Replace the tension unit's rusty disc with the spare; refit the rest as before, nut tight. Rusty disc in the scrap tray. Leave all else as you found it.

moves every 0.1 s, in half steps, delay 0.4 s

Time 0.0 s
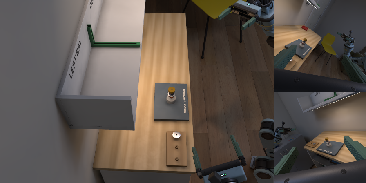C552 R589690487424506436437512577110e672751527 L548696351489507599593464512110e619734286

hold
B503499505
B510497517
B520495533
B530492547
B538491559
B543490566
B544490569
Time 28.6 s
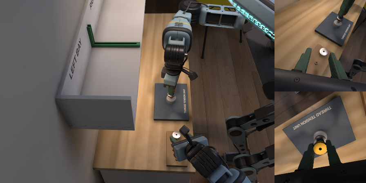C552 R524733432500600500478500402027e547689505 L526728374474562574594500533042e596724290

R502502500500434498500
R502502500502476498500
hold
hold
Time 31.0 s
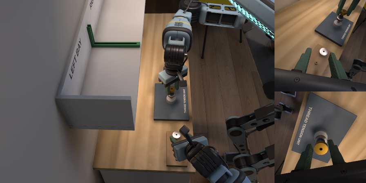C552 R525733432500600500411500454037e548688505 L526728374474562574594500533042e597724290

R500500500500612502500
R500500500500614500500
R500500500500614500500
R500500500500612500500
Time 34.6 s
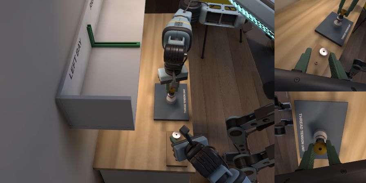C552 R524733432500600500404500470027e548687505 L526728374474562574594500533042e597724290

R502500500502388498500
R502500500502388498500
R502500500500388498500
R502500500500388498500
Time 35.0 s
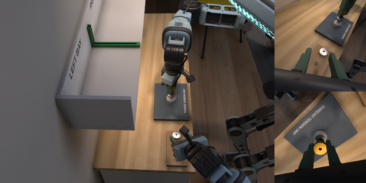C552 R524733432499600499458499409027e548689505 L526728374474562574594500533042e597724290

R502500500500396498500
R502496500500434498500
R502494500
R502494500500496500500
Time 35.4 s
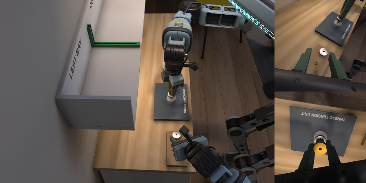C552 R524733432499600500540500408027e547690505 L526728374474562574594500533042e597724290

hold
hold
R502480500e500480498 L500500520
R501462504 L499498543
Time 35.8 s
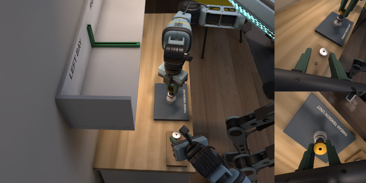C552 R524733432500600500579500439027e547690505 L526728374474562574594500533042e597724290

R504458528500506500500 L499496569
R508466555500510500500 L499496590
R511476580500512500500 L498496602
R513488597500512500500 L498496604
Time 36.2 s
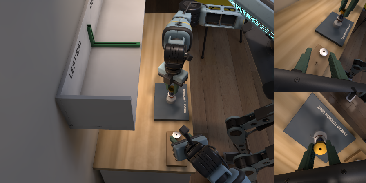C552 R524731432500600500579500439027e547689505 L526729376474562574594500533042e596724290

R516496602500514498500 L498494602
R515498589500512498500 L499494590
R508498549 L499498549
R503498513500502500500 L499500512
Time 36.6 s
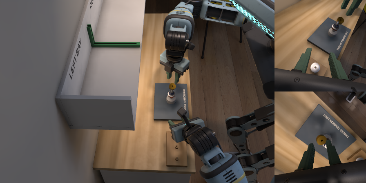C552 R526724442499600500576500435024e550685514 L526728394474562574594500533042e584729300

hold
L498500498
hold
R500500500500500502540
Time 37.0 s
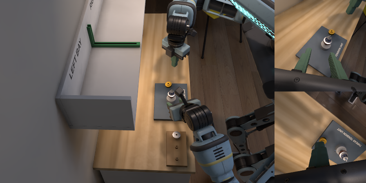C552 R529723460500600500570500429000e558686529 L526727412474562574595501532042e572732313

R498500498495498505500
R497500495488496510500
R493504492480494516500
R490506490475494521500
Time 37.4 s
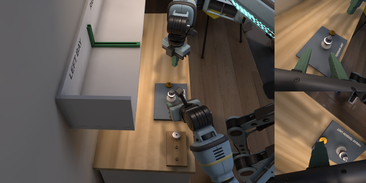C552 R529723460500600500570500429000e558686529 L525727411474562574595501533042e572732313

R490506490472494523500
R492506490472492523500
R492506490472492523500
R492508490472492525500
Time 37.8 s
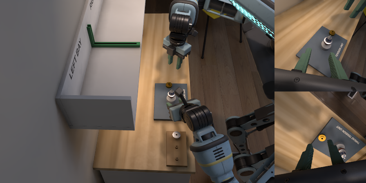C552 R528723459492599491572499431040e560688533 L525727411474562574595501533042e572732313

R492510490472492525500
R492516490475492521500
R491548486485496513500
R487578483 L500500500
